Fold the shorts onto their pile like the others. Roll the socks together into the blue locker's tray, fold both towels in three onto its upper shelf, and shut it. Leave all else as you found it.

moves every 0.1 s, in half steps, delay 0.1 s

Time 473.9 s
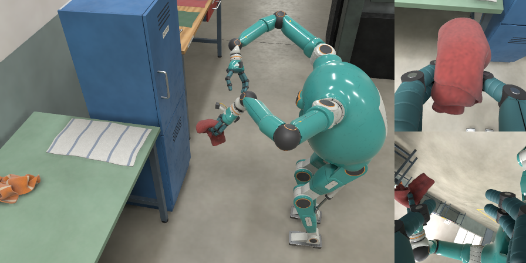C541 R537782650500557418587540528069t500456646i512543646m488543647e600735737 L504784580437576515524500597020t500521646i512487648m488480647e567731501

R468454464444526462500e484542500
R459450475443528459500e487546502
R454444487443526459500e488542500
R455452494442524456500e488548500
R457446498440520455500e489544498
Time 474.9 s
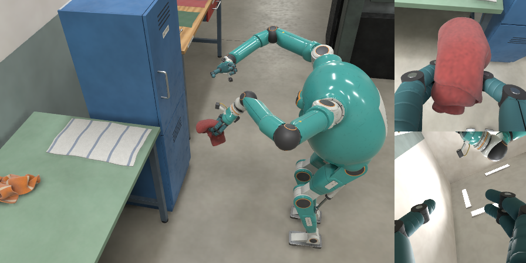C541 R517753644476466409591458492069t500456646i512543646m488543647e593754735 L504784580438577515524500597020t500521646i512487648m488480647e567731501

R465456519442500454500e491522492
R461466523444500453500e491520492
R456474527444500453500e488518488
R452476530443500455500e488514488
R451488531446498454500e488514488
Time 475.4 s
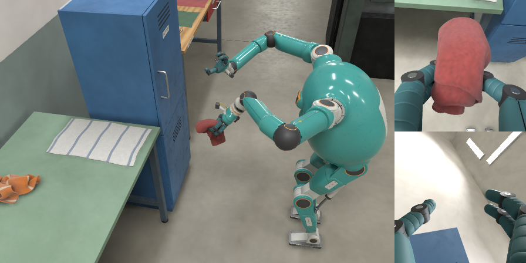C541 R504743652451438438560425528069t500456646i512543646m488543647e590759732 L504784580438577515524500597020t500521646i512487648m488480647e567731501

R451500531448496455500e490514489
R454504531449498456500e490508489
R455518529449498456500e490510489
R456522527450498459500e490510489
R457530526452498460500e490510489
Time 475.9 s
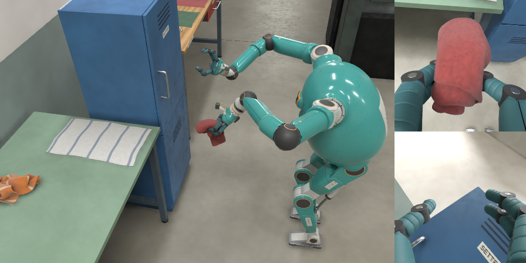C541 R490746660427441466527429565069t500456646i512543646m488543647e587762729 L504784580437577515524500597020t500521646i512487648m488480647e567731501

R462538521454498461500e492510490
R468542518457498463500e493508491
R472544516459500464500e493508491
R474548512460500465500e493508491
R477550507464500467500e493506491
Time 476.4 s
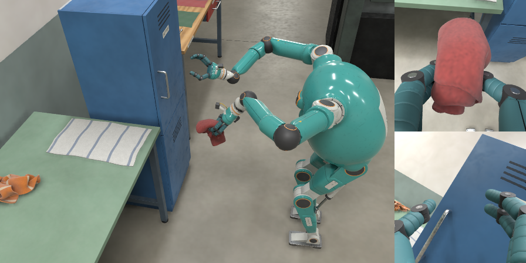C541 R482758665410460485505454589069t500456646i512543646m488543647e585764727 L504784580437576515524500597020t500521646i512487648m488480647e567731501

R483550506467500469500e493506491
R486550503468500472500e495506492
R490548501470502473500e493504491
R491544499473502475500e494504494
R494542499475502476500e496504495
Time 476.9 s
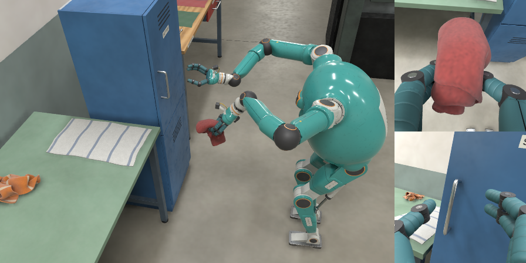C541 R478772666402482494498480598069t500456646i512543646m488543647e584766725 L504784580438577515524500597020t500521646i512487648m488480647e567731501

R498538496477502480500e496504495
R500534496481502482500e498500496
R500532496484500484500e498502496
R500524496487500487500e498502496
R500524496488500488500e498504496
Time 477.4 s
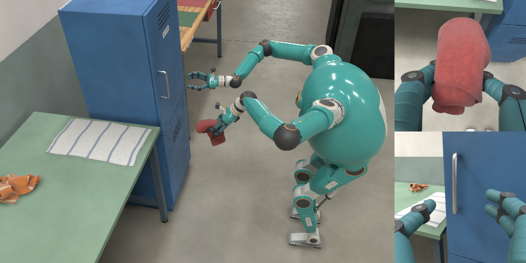C541 R478781665400497497497496600069t500456646i512543646m488543647e583767723 L504784580437576515524500597020t500521646i512487648m488480647e567731501

R499516497491500492500e499502497
R501510498494502494500
hold
hold
hold
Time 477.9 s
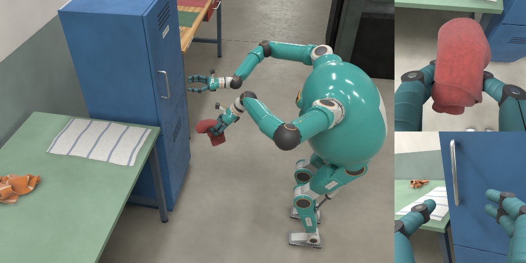C541 R478783664400500498498500600069t500456646i512543646m488543647e582767723 L504784580437577515524500597020t500521646i512487648m488480647e567731501

hold
R496500500t500501500i500499500m500499500
R473500495t500509500i500491500m500491500
R448500490500498500500t500512500i500488500m500488500
R437500488t500512500i500488500m500488500
R437500488t500501500i500499500m500499500
R439498489t500509498i500493499m500493499
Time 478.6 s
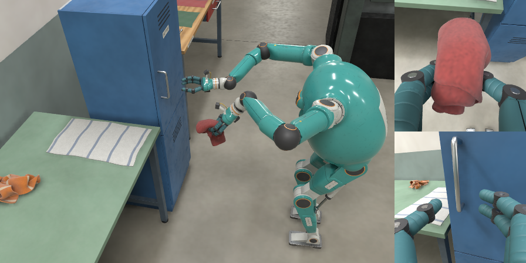C541 R467783662400500497497500600046t500468646i512531646m488532647e577768714 L504784580437576515524500597020t500521646i512487648m488480647e567730501

R441498490t500504500i500497500m500496500
R450500494t500505500i500495500m500495500
R460500497t500503500i500497500m500497500
R465498500t500515495i500488497m500488497
R468498499t500503500i500498500m500497500
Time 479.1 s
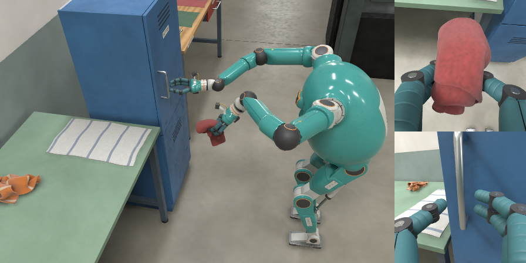C541 R452783660400500497497500600031t500477644i512525646m488525646e572769703 L504784580437576515524500597020t500521646i512487648m488480647e567730501

R468500499t500496501i500501501m500501501
R470502499
R482500499
hold
R499498502
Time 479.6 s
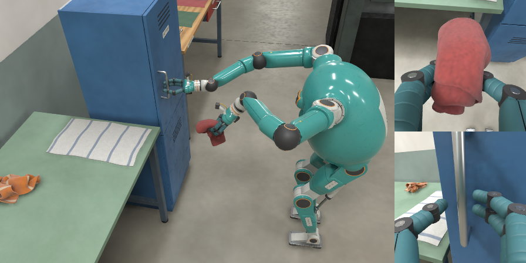C541 R446783660400500497497499600035t500473645i512525647m488525647e569770697 L504784580437577515524500597020t500521646i512487648m488480647e567730501

hold
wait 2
Rt500503500i500496500m500495500
Rt500504500i500495500m500494500
Rt500504500i500495500
Rt500504500i500495500m500494500
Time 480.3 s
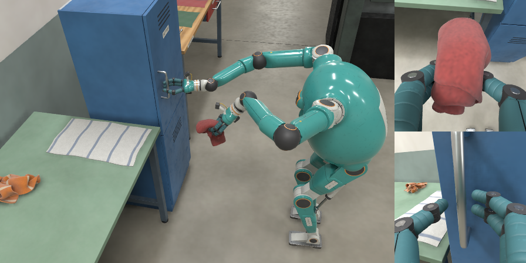C541 R446783660400500497497499600029t500476645i512522647m488521647e569770697 L504784580437576515524500597020t500521646i512487648m488480647e567731501

Rt500504500i500495500m500494500
Rt500504501i500495500m500494500
Rt500504501i500495500m500494500
Rt500505500i500495500m500494500
Rt500506500i500495500m500494500
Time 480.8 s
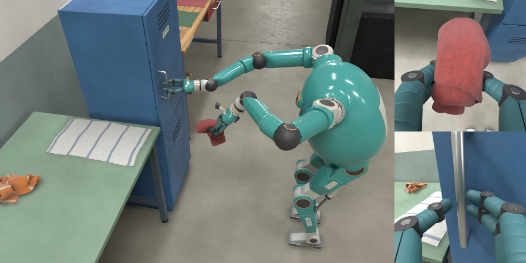C541 R446783660400500497497499600014t500482646i512514647m488512647e569770697 L504784580437576515524500597020t500521646i512487648m488480647e567731501

Rt500506500i500495500m500494500
Rt500505500i500495500m500494500
Rt500506500i500495500
Rt500506500i500495500
Rt500506500i500495500
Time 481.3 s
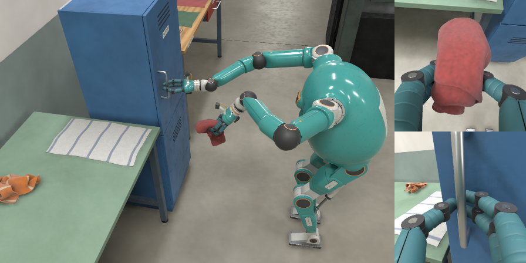C541 R446783660400500497497499600000t500490646i512508647m488505647e569770697 L504784580437576515524500597020t500521646i512487648m488480647e567731501

Rt500504498i500496498m500496498
Rt500512494i500490496m500490495
Rt500518490i500486493m500485492
Rt500527482i500478488m500475487
R503500499
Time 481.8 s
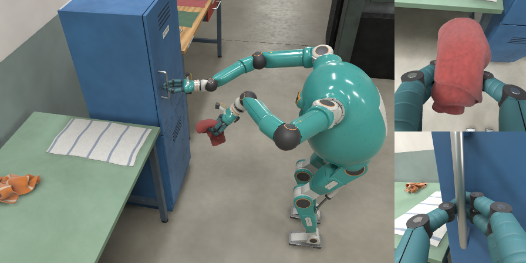C541 R446783660400500497497499600000t500497644i512502645m488501645e569770697 L504784580437576515524500597020t500521646i512487648m488480647e567731501

R506500501i500481489m500478488
R509500501t500523484
R509500501
R509500501
R511500502
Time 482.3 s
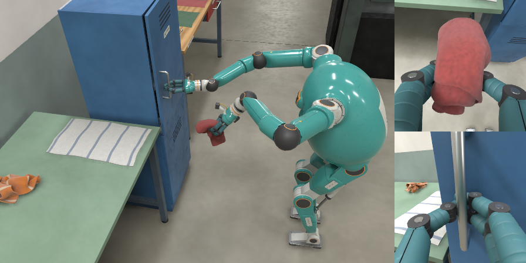C541 R448783660400500497497499600000t500498643i512500645m488499645e570770699 L504784580437576515524500597020t500521646i512487648m488480647e567731501

R512500500
R512500500
hold
hold
hold
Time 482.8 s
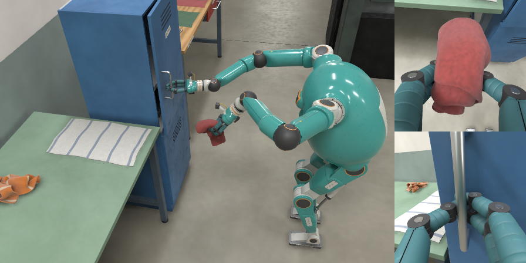C541 R450783660400500497497499600000t500498643i512500645m488498645e571770701 L504784580437576515524500597020t500521646i512487648m488480647e567731501

R509500501
R521500501500498500500e506494522
R528500500e509494528
R531500500e511496528
R535500500e513498529
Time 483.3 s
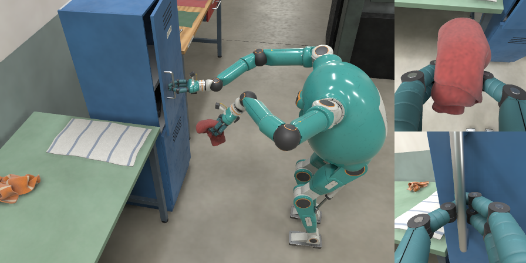C541 R454783659400500496496500600000t500498643i512500645m488498645e573769706 L504784580437576516524500597020t500521646i512487648m488480647e567731501

R539500500500498500500e516498533
R544502501e518500536
R547500503500496500500e520500537
R554500504e525498540
R559500507499496502500e528498542
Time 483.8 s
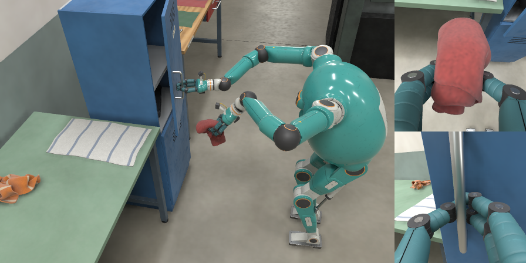C541 R466783660400500494494500600000t500498643i512500645m488498645e578768716 L504784580437576516524500597020t500521646i512487648m488480647e567731501

R562502509500496500500t500521487i500484491m500483490
R563502512500496500500t500515491i500489494m500488493
R564500514500496500500t500509495i500494497m500492496
R562500516500496500500t500503498i500499499m500497499
R560500517500494500500t500497500i500503501m500502501
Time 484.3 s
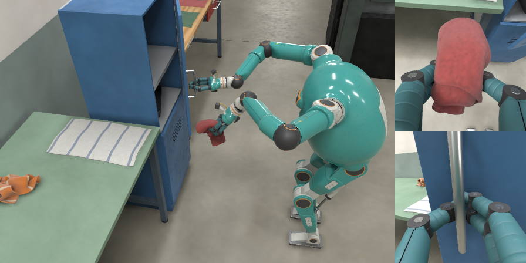C541 R485783663400500491491500600000t500496644i512502645m488499646e587768728 L504784580437576516524500597020t500521646i512487648m488480647e567731501

R560500520500494500500i500503501e540490542
R559500521500494500500e541488541
R559500521500494500500m500501500e545490538
R558500523499494502500t500499500e547490538
R558500528499494502500m500502500
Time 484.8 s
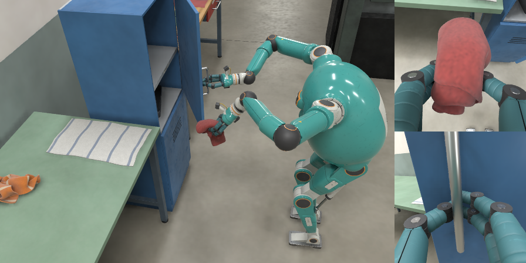C541 R502783669401500485485500599000t500494643i512504646m488500646e599765739 L504783580437576516524500597020t500521646i512487648m488480647e567731501

R556502531500494500500
R553500532500494500500i500499500
R550500530502494501500m500502501
R542500527t500499500
R533500522500496500500m500505501
